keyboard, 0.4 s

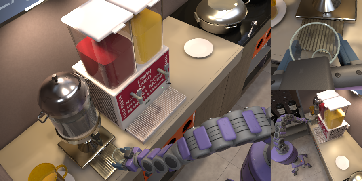R -207 1136 544, -77 53 35, 41 1 91, 72. Base. Camera 1249, -9 76 64, 99 11 0

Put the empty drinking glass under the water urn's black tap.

> a49 f11 w23 x16
